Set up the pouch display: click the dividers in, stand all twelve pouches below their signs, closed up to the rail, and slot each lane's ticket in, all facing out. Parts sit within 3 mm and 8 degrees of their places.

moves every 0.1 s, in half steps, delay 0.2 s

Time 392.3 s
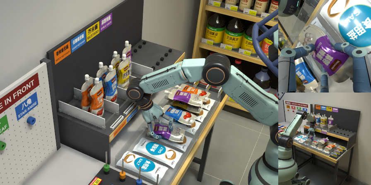C537 R538786563553584493418553521059t500466646i531517646m462521647e581695551

R506478499t500503501i500501500m504498500
Rt500503501m511495500
Rt500503501m500501500
R500500500t500501500i495498499m502499499
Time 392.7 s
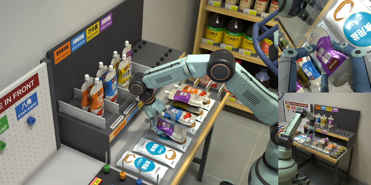C537 R540779562553585493418553521056t500470646i531517647m463520647e584691551

Rt500504498i489495497m506497498
Rt500502500i491496500m510495500
Ri493497500m511494500
R500498500t500501500i496499499m504499499
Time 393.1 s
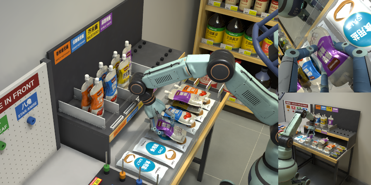C537 R540779562553584493418553521054t500473646i532518647m464520647e584691551

Rt500499500i496499499m503499499
R500498500t500504499i491496497m507497498
Rt500504499i489495497m510495498
Rt500504499
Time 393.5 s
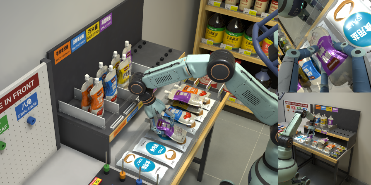C537 R540779562553584493418553521051t500474646i532517648m466519647e584691551

hold
Rt500500501i495499499m504499499
R500498500499500502500t500502500i492498498m507497498
R503492500500500507500i492497498
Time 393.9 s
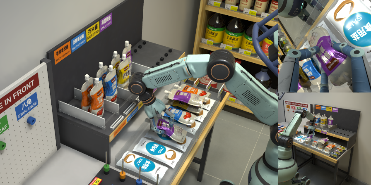C537 R540779562553584493418553521044t500478645i529515647m468517647e584691551

R506484499503500517500t500502499
R512474497505498531500m508497498
R518466496507498545500
R522460496510498554500t500501500
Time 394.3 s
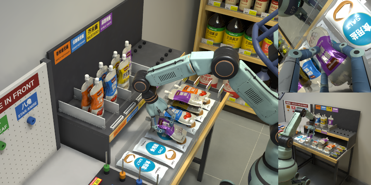C537 R540778562545589494414546521043t500480645i529515647m468517647e587687550

R522458496511498557500
R521454495511500557500
R520450497511502557500
R516444499508504547500i492498498
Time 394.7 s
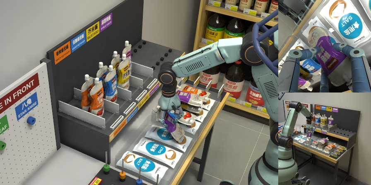C537 R544770562507600501403507522042t500480645i529514647m468517647e610668546

R513436502507506537500t500501500
R507430510506508526500i492498498
R504428522504508518500
R498428543503510512500i492498498m508497499
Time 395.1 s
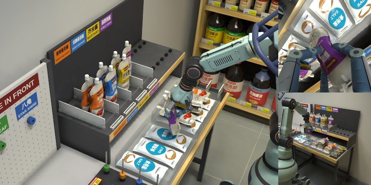C537 R547758562474596507407473525041t500481645i528514647m469516646e635657540

R494428560503510510500
R489430573503510510500
R486432584505510511500t500501500i491498498m508498498
R486434588506510509500
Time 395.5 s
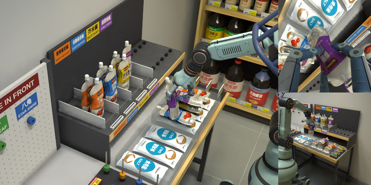C537 R546742572466593511412464530040t500481645i528513647m469515647e643656537

R484434590506510509500
R480438586506510512500t500502499m508498498
R474442585508510513500i491498497
R464454577508510513500
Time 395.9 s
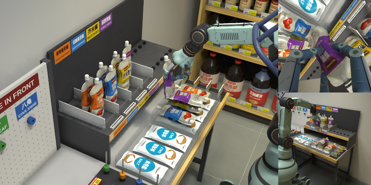C537 R542728591460590517417457535040t500481646i527513647m469515647e641656538

R452466569507510515500
R441482558508506516500
R435492552511504515500
R430498546509502514500
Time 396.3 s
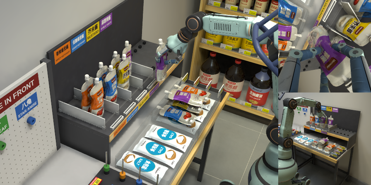C537 R532719607453585523424447539039t500482645i527513647m469515647e633658542

R429502540506500512500
R433504535
R443502528
R462500519
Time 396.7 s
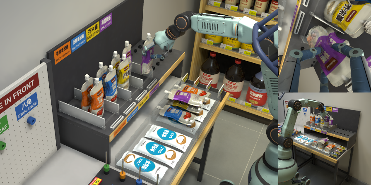C537 R517719617446580528429439537039t500482645i527513647m469515647e623662550

R476500512
hold
hold
R501496498
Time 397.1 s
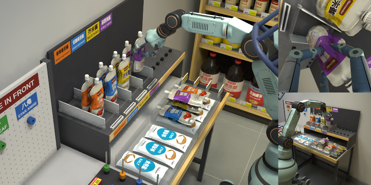C537 R509719621446579528430439537039t500482645i527513647m469515647e615667555

hold
hold
hold
hold
hold
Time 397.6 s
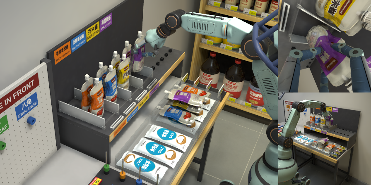C537 R509719621446579528430439536039t500482645i527512647m469515647e615667555

hold
hold
hold
hold
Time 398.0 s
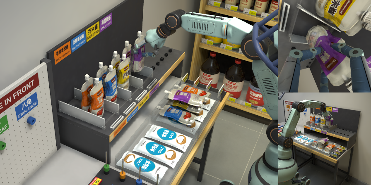C537 R509719621446579528430439536039t500482645i527512647m469515647e615667555

hold
hold
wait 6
R496504502
R492510504502498501500
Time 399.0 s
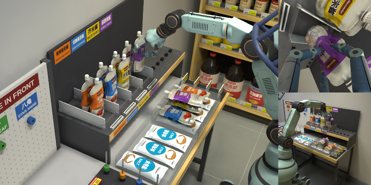C537 R509719621446579528430439536039t500482645i527512647m469515647e615667555

R486520505502494501500
R485528507500494500500
R488538506500496500500
R492540504500496500500
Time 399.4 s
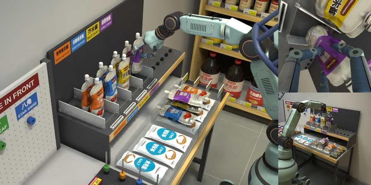C537 R507723622445579527429438534039t500482645i527512647m469515647e614668556

R497540500
R500536500
R501530498
R501522498
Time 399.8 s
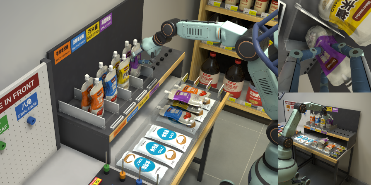C537 R505732623444579526428439533038t500482645i527512647m469515647e611671558

R501514498
R500510500t500501500m508498498
Rt500498501i494499499
R502506501t500491501i499502499m504500499
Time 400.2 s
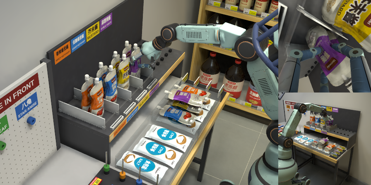C537 R505736622444579526428439533038t500482645i526512647m470515647e610671558

R504506501t500486502i501503500m502501500
Rt500486502i501503500
R503504500t500485502i502504500m501502500
R502504501t500493500i501503499
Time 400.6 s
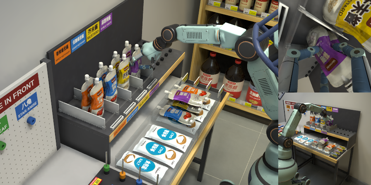C537 R506737622444579526428438533048t500473646i530515647m469517647e611671558

Rt500497499
R502502501i498501499m502500499
Rt500501500m503499499
Ri496500500
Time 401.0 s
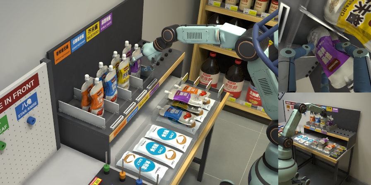C537 R506737623444579526428439533059t500464646i533519646m468519647e611671558

hold
Ri496499500m503498499
Ri496498499
Ri495498499m504498499
hold
Ri495498500
Rm504498500
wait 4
Rt500496500i500501499m500501499
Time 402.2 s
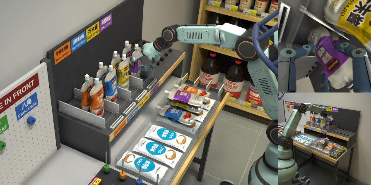C537 R506737623444579526428439533056t500464647i531518647m469518647e611671558

hold
Ri501501499m499501499
R501500498
Rt500496500i503502500m497502500
Ri503502500m497502500
R503502500t500494500i506504500m494504500
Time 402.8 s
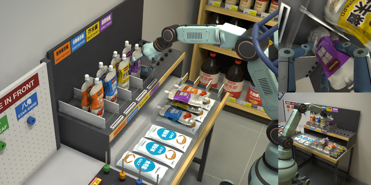C537 R506737622444579526428439533062t500461647i534520646m466520646e611671558

Ri505504500m494503500
R503500500t500494500i506503500m494503500
R503502500t500496500i503502500
Rt500494500i505502500m496502500
